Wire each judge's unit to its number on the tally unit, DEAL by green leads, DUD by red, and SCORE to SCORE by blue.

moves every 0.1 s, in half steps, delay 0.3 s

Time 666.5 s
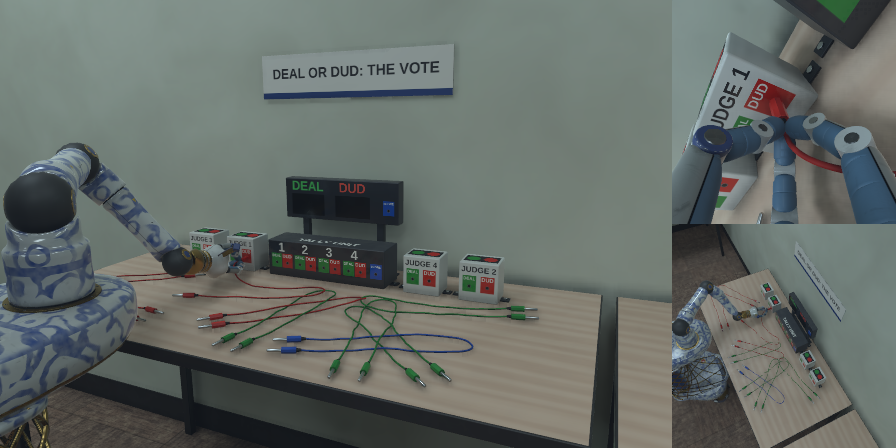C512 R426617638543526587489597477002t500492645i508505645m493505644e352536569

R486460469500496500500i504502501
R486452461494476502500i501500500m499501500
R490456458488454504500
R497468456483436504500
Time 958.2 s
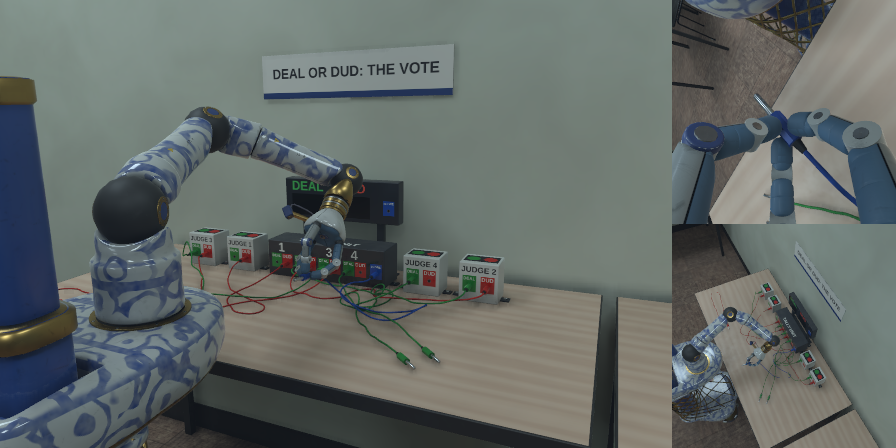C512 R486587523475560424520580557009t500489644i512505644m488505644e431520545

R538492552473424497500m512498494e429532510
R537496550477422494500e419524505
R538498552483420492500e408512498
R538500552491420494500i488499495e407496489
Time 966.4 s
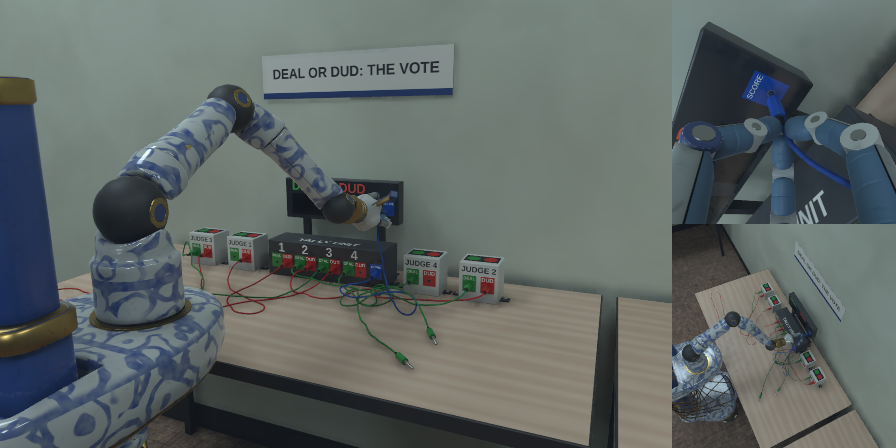C512 R527580614543526586488597477009t500486644i510506644m490506643e447507536

Rt500503501i498499501m503499501
Rt500505500
Rt500512494i486492491m515491491
Rt500501500i500499500m501499500
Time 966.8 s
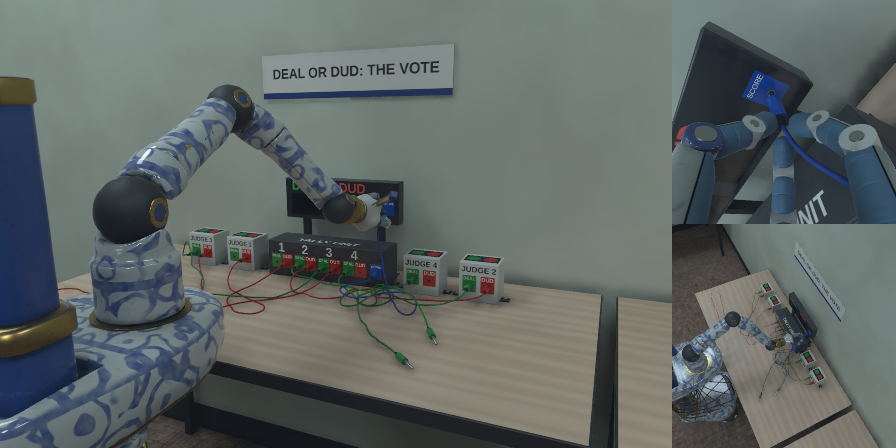C512 R527580614543526587488597477010t500486647i511506646m489507647e447507536

Rt500504498i494497497m506497497
R503498508
R508498519
R511496524
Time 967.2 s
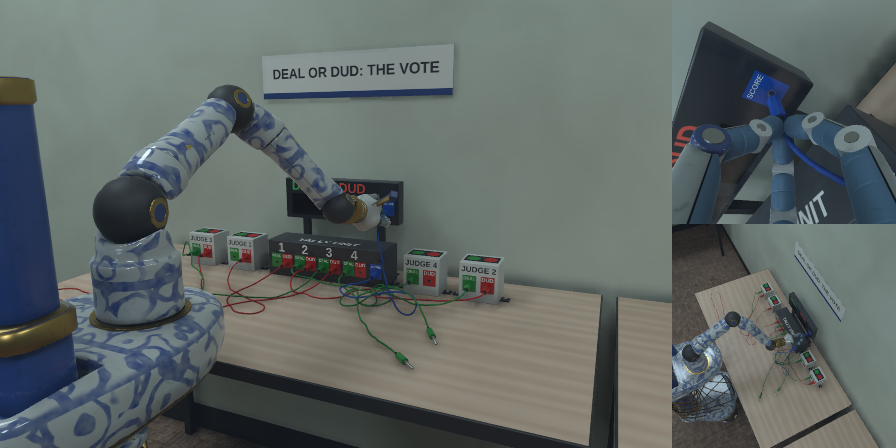C512 R527580614543526587488597477003t500491645i508504646m492504646e447507536

R511496526
R512498531
R512498531
R509496523
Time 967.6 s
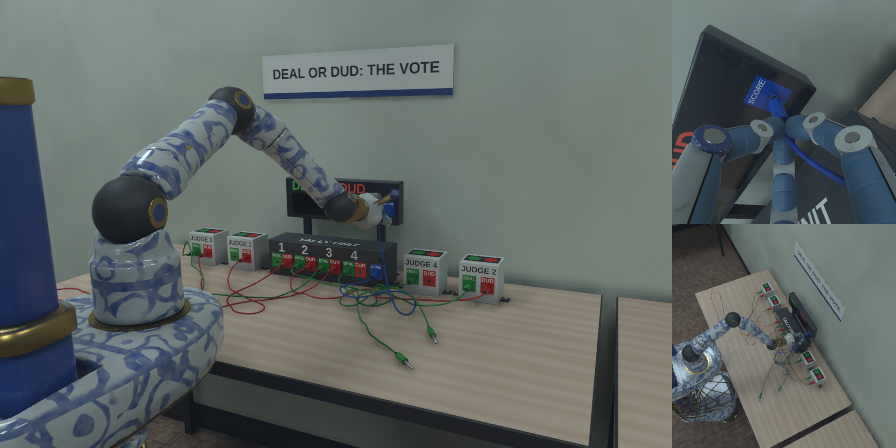C512 R529579616543526586488597477002t500492645i508505645m492505645e448508536

Ri494496497
Rt500503499i493495497m507494497
Ri491494496m508494496
Rt500504498i490493495m509493495
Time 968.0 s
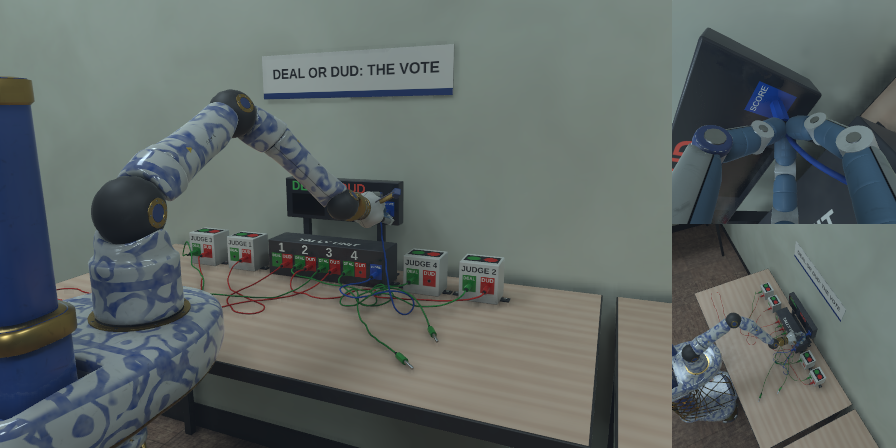C512 R530579618543526586488597477001t500494644i508506645m493506645e448510536

R504500512t500505498i489493495m510493495
R499500503t500505497i489492494m511492494
R499500498t500503498i491494495m508494495
R498500497t500495500i500500499m499499499
R498498497t500488502i508505501m491505501
R497498495t500487503i510506502m489506502
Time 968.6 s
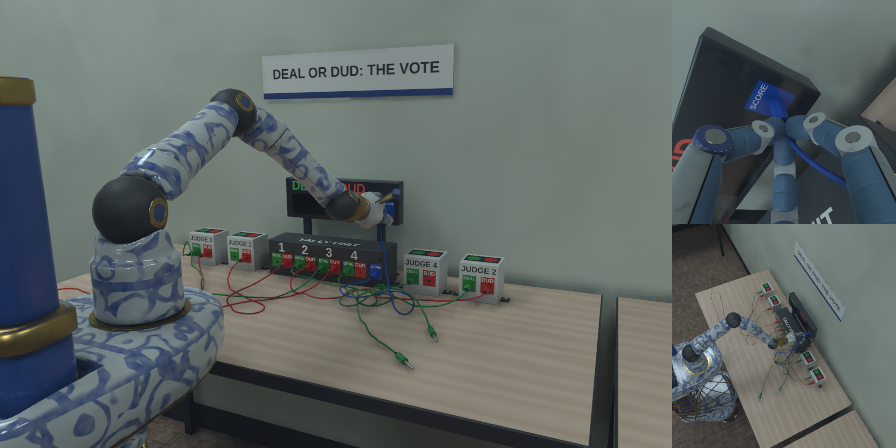C512 R529579618543526586488597477001t500493644i508505645m493505645e448509536

R487490477t500490502i510506502m490506502
R479478459i505503501m495503501
R471472447492516503500t500499500
R467472445484540509500
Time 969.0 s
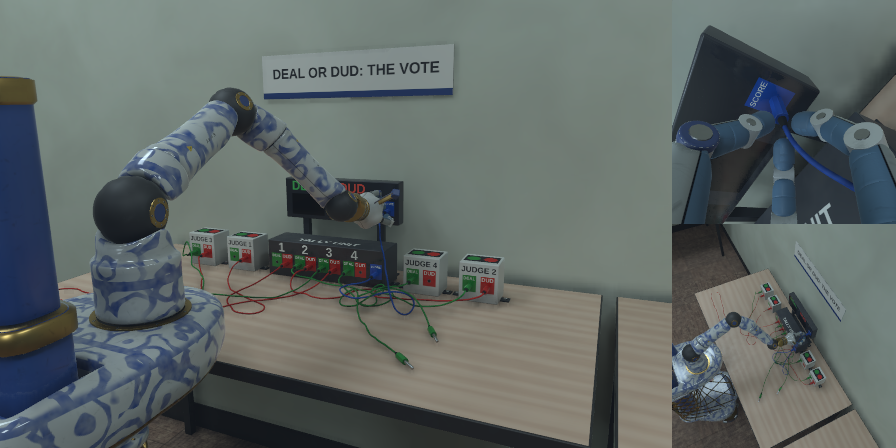C512 R528578615543526587488597477023t500480647i517510646m483510646e447507536

R465480449480560516500
R466494451477572523500
R467506455478576528500
R467508462482578530500
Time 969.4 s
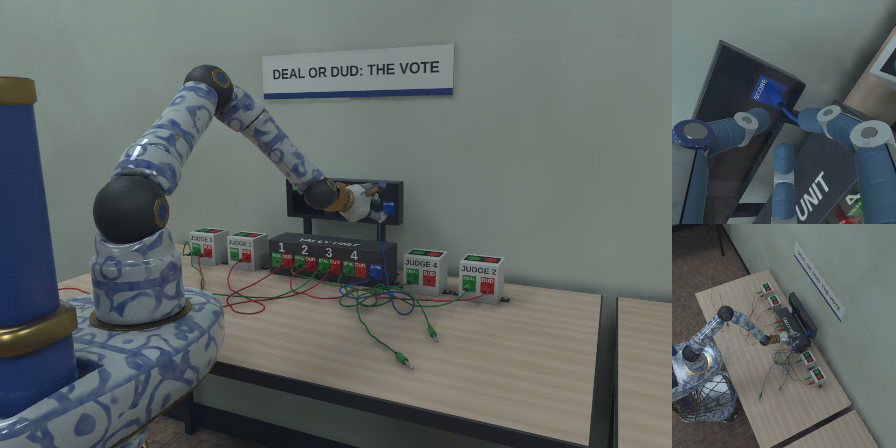C512 R522573603561536570476593473026t500479647i519511647m482511647e431495532

R466508468487578533500e394592544
R465510471491578533500e446586537
R471512464496580532500e494570533
R472514463499580534500e531552527
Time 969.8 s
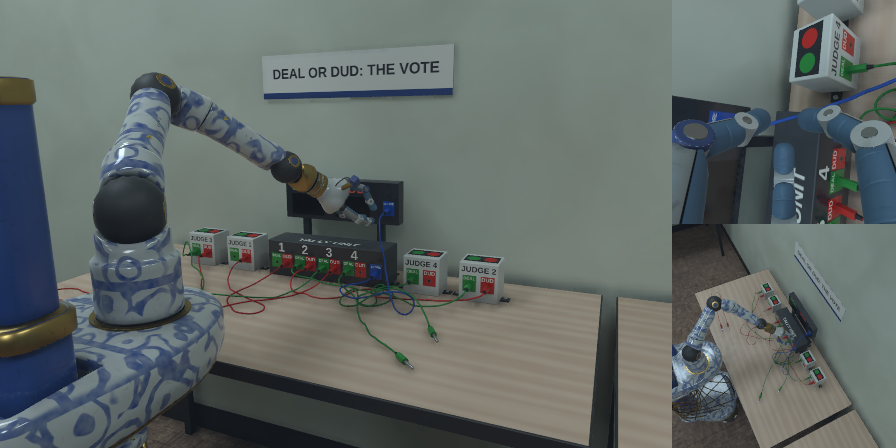C512 R516576593577559525443581483026t500479647i519511647m482511647e405505539

R474516462504576534500
R474516459507572532500
R477516460509560528500
R481514465509546520500
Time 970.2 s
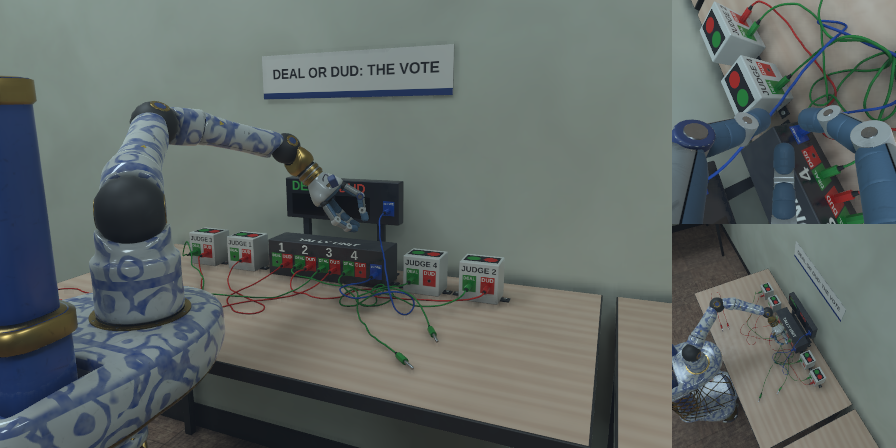C512 R510579584561577484426564522026t500479647i519511647m482511647e409516544

R487508477506530513500
hold
hold
R499474498
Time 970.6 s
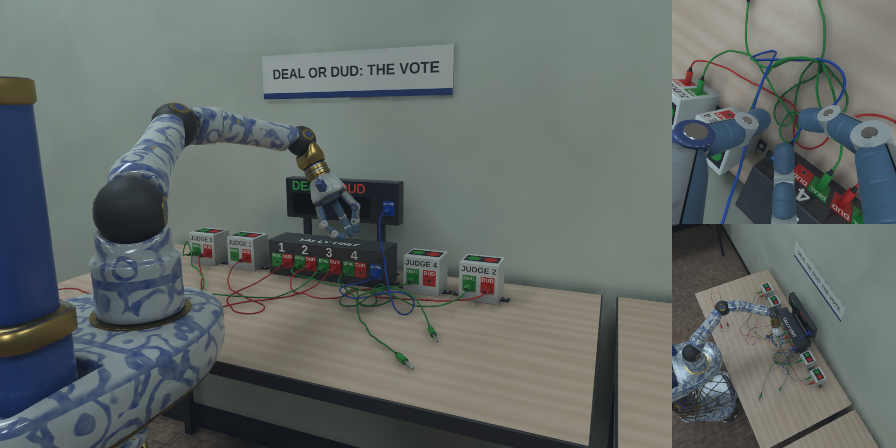C512 R505582576541586471430551551026t500479647i519511647m482511647e417515545

R499444498e500482493
R499414498e504472488
R500394500e510462483
R502382499e518458480
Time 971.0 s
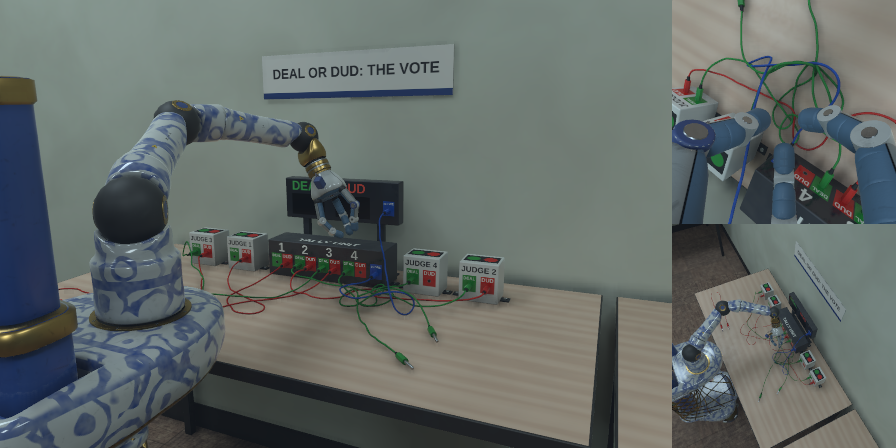C512 R505576576540587470430550551026t500479647i519511647m482511647e417513544

R502378499e525460480
R502380499e532466480
R501386497e538472481
R501406497
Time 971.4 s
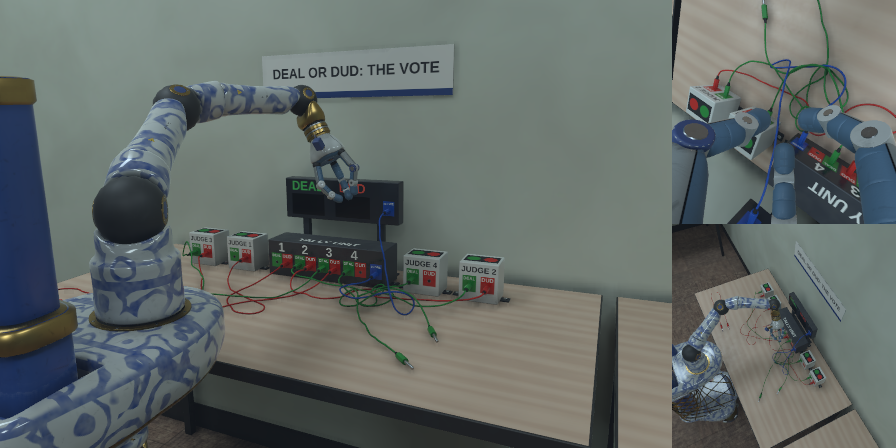C512 R505555576540587471430550551026t500479647i519511647m482511647e419506541

R500432500
R501464502
R500488500
hold
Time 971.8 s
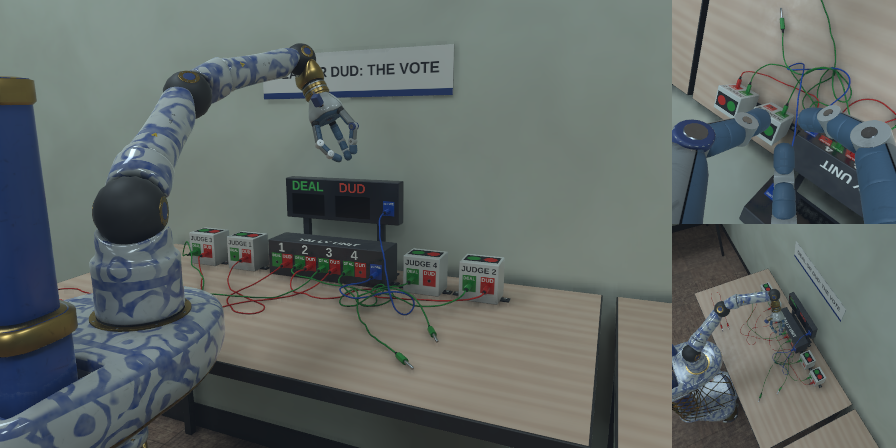C512 R505531576540587471430550551026t500479647i519511647m482511647e428499536

hold
hold
R499504503502502499500
R496510508504504499500
R491518516509504499500
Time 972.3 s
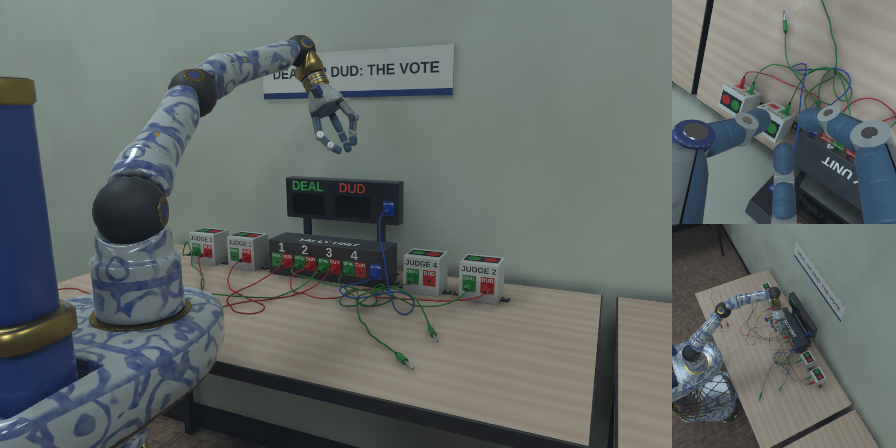C512 R505530576540587470430550551026t500479647i519511647m482511647e429499536

R487528526514506500500
R479538536518510502500
R471548546523514501500
R461558553528518502500e474498501
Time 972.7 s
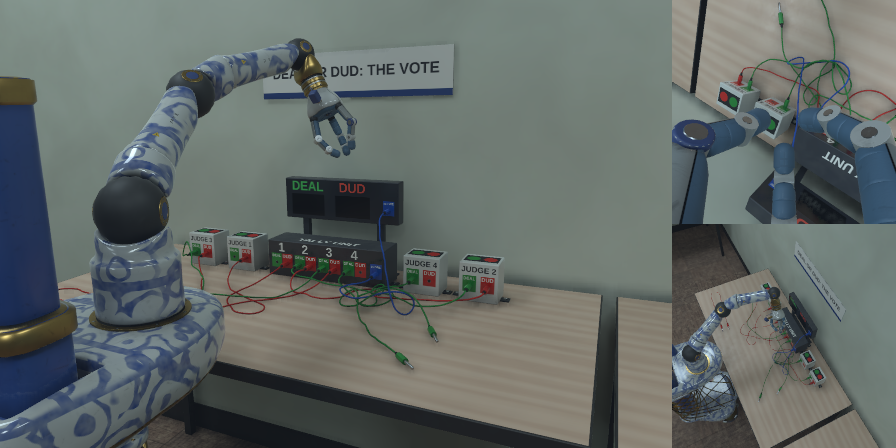C512 R503534580540588475432547557026t500479647i519511647m482511647e427500536

R450566558532522505500e470494499
R439574564535524508500e464496501
R424584567537530511500e460500501
R408590568539536514500e454500500
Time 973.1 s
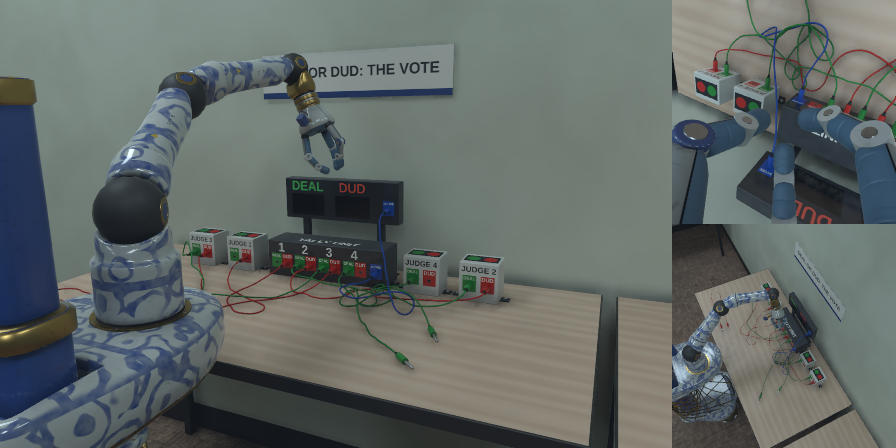C512 R495546591535593487440533573026t500479647i519511647m482511647e422500537

R396596567540542519500e454500497
R379600561539550524500e451498495
R365604554538556527500e447498493
R355602547538562530500e445496487
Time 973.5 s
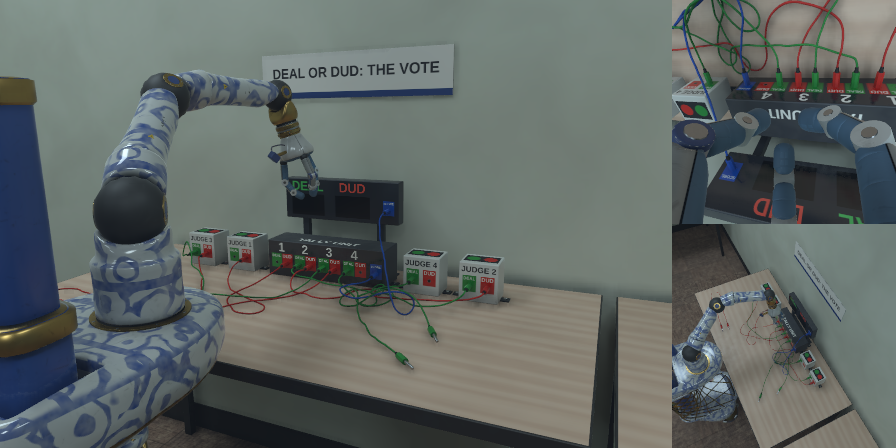C512 R475566606524597506461504592026t500479647i519511647m482511647e412501537

R350592540538570534500e445494484
R350576536539578539500e445490480
R355560529541588542500e446486474
R369544522545596544500e448482467
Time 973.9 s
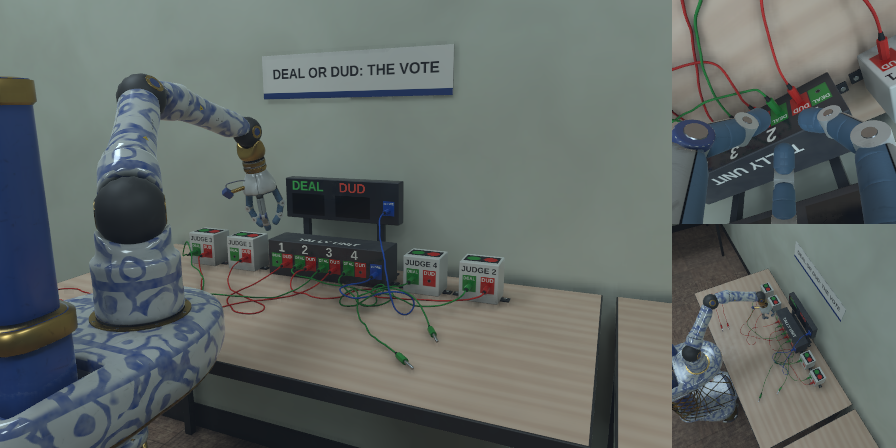C512 R444588617510596524510475596026t500479647i519511647m482511647e400501535

R387532515549602546500e450484466
R412524507550600541500e450492469
R446518503550592526500e450506476
R483510504553582510500e451520485
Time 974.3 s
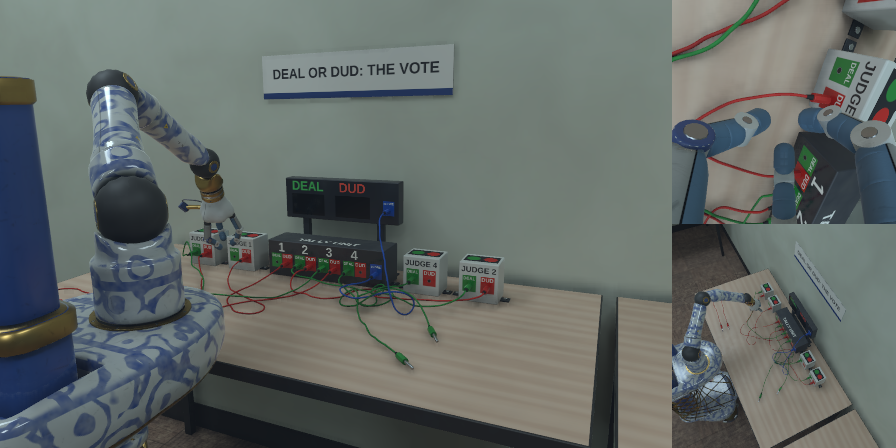C512 R415599623507587549577464553026t500479647i519511647m482511647e388498529

R516494506559578501500
R549480490562586499500
R573466472570596503500
R585462439577604505500
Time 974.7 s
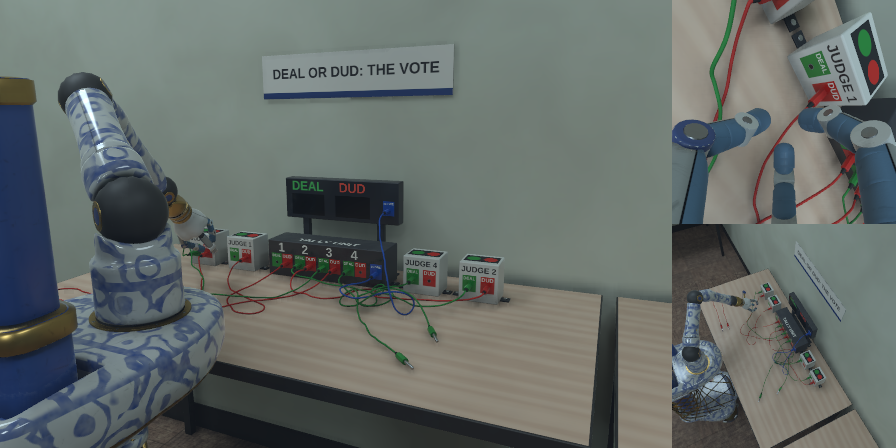C512 R411600624536565567593468482026t500479647i519511647m482511647e378502526

R577464408579604502500
R563472376579604494500
R537480353574600488500
R505494338572598484500e484550511
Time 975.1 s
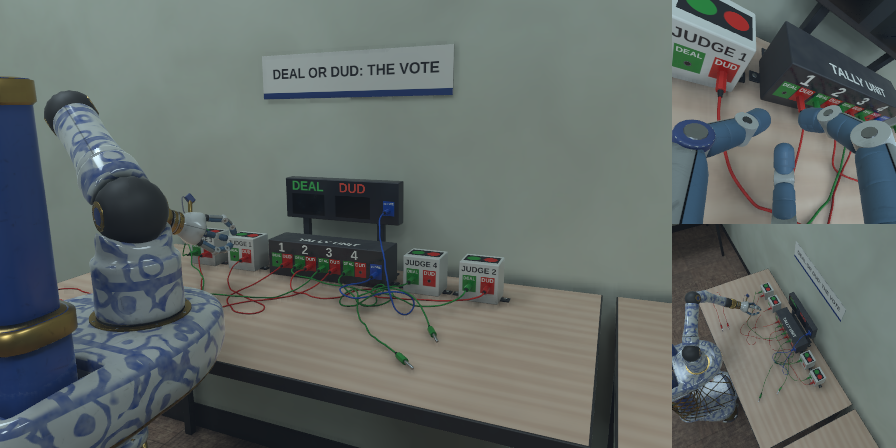C512 R427593614575537555560495420026t500479647i519511647m482511647e372508526

R467518350570590488500e495548518
R433548393570572500500e506538520
R415572447569550516500e521526527
R408578486566538525500e529516528
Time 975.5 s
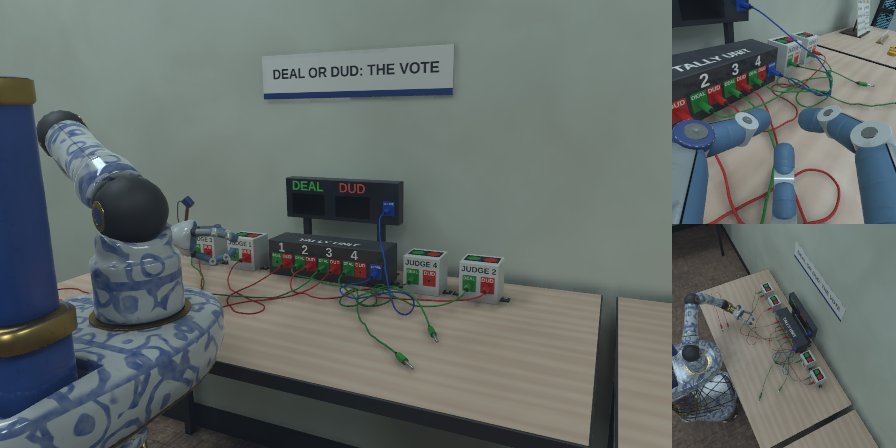C512 R431591577599513497491550414026t500479647i519511647m482511647e366520527

R407570506564534529500e533508526
R406556511562536530500e533502523
R410542514556536529500e532498522
R413530514548538528500e530498518
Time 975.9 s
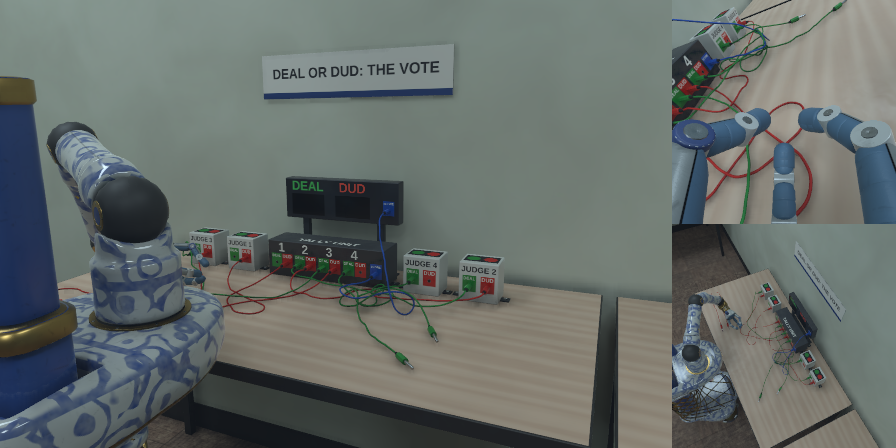C512 R413605569593531479463577449026t500479647i519511647m482511647e369523531

R420520514543538527500e530496518
R428510516538538523500e526498516
R436502517532536519500e522498511
R445500516526532516500e520500511
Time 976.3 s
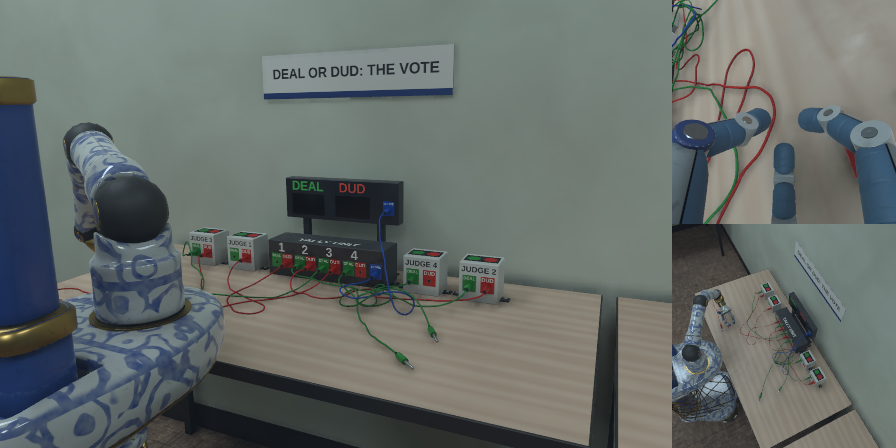C512 R391614571575559472438578499026t500479647i519511647m482511647e376524536

R456496513520528515500e518496509
R466494511515524511500e516496506
R474494508511518509500e511498505
R482496505509512506500e509498506
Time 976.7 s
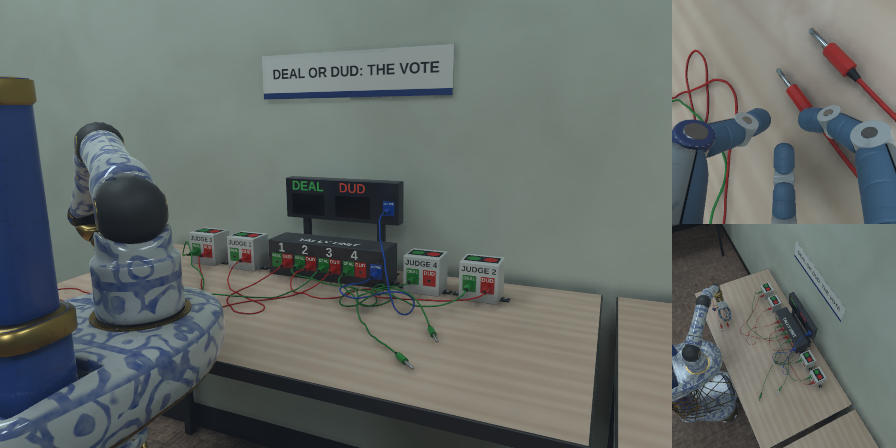C512 R378615573561573469433568529026t500479647i519511647m482511647e380524538

Re505498504
hold
R500500500
hold
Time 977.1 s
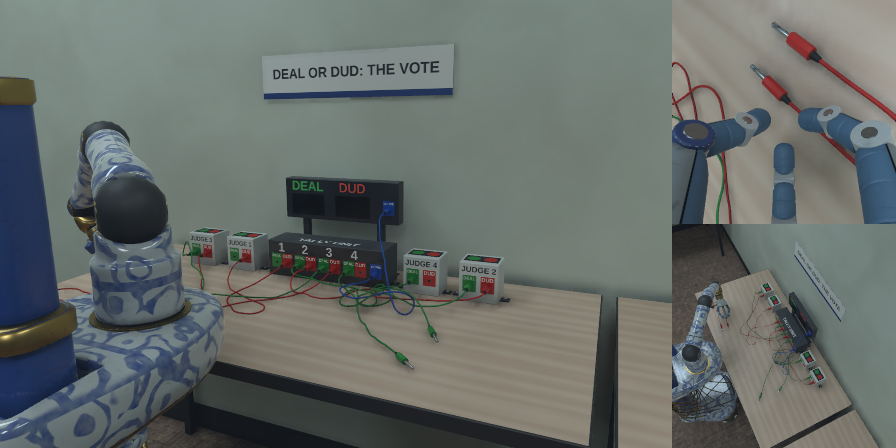C512 R374614575554578468433563540026t500479647i519511647m482511647e382523538

hold
R521514485500504500500
R543530471498506501500
R549536466498506501500
R543534471500504500500
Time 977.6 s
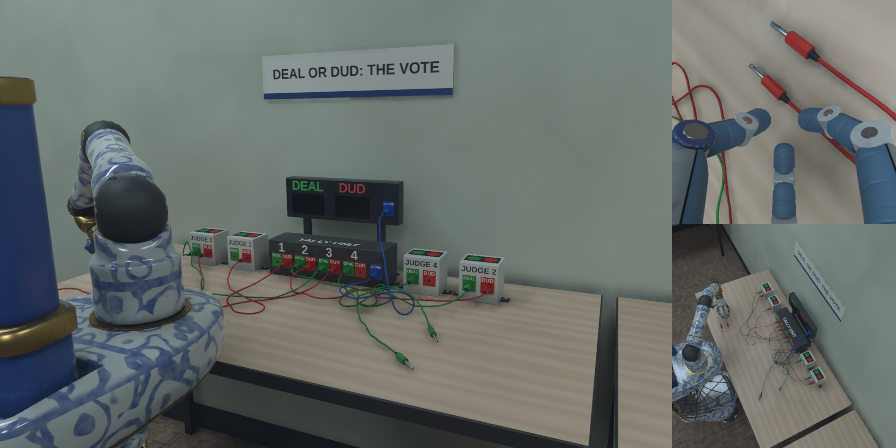C512 R375615573554578467434563541026t500479647i519511647m482511647e383522539

R528526481
R515518490
R507514495
R503512498500502500500t500503500i499501501m501501501
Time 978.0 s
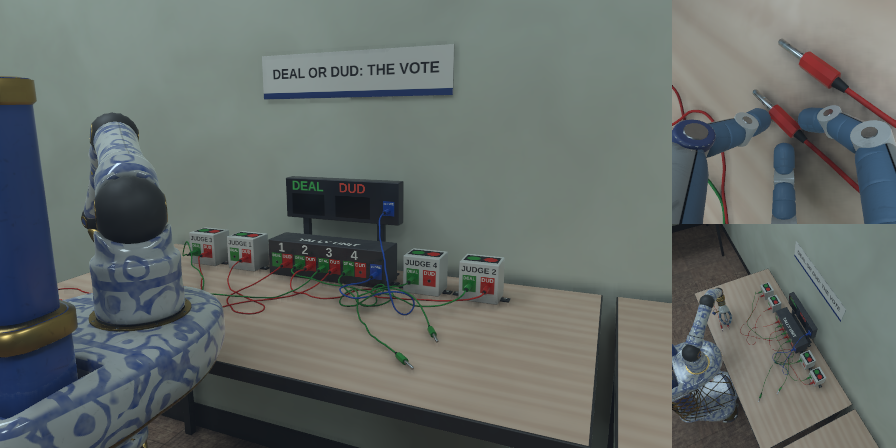C512 R384622567553578466435563542025t500479647i518510646m482510646e387519540

Rt500503499i499502501m501502501
R502510499t500506498i495501499m505501499
Rt500509496i491498497m509498497
Rt500507497i492500498m508500498
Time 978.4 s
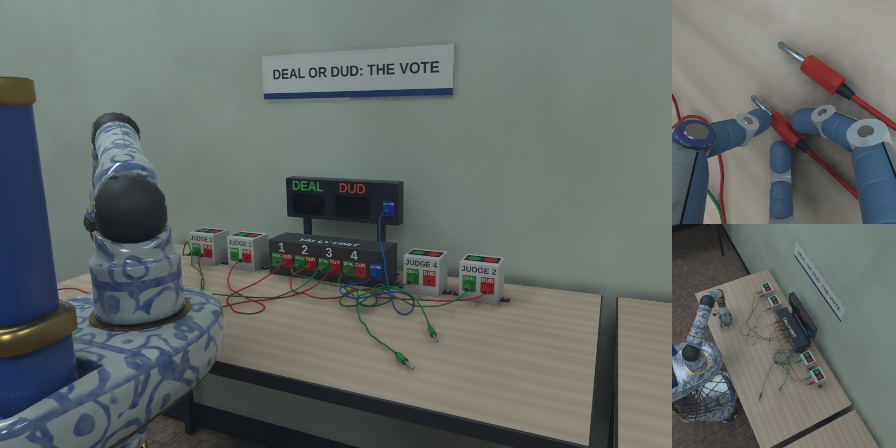C512 R385623567552578465435563543019t500481647i515505644m484505644e387519540

Rt500504499i497502500m503502500
R502506499t500503499
Rm502502500
hold
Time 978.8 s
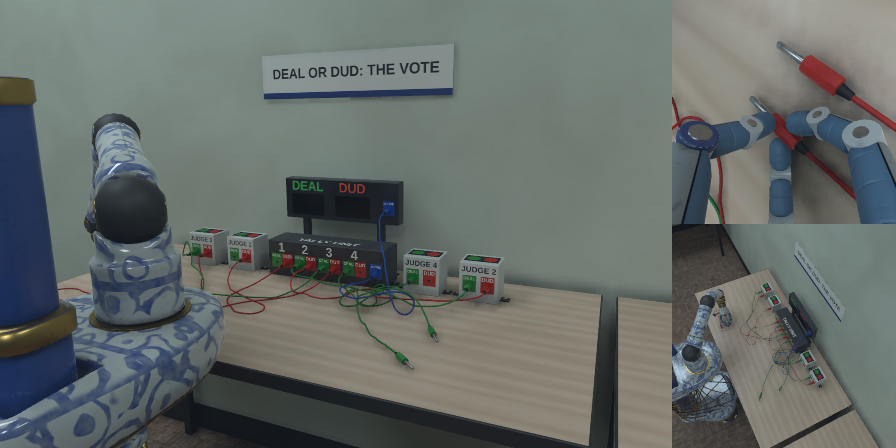C512 R385624567552578465435563543013t500484646i513504643m487504643e387520540

R502498499
R502486499
R501468502i497500499m503500499
R500458500t500503499i494499498m506499498
R500470500t500504499i493498498m507498498
R500488500t500504498i492498497m508497497
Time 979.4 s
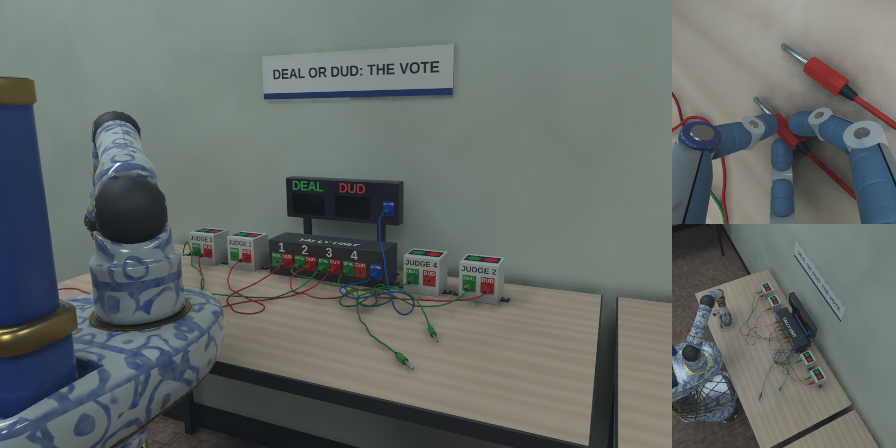C512 R385621567552578465435563543013t500486645i513506644m487506644e388517539

Rt500504498i491497496m509497496
hold
R502496499i491497495m510497495
R506474501500498500500t500501500
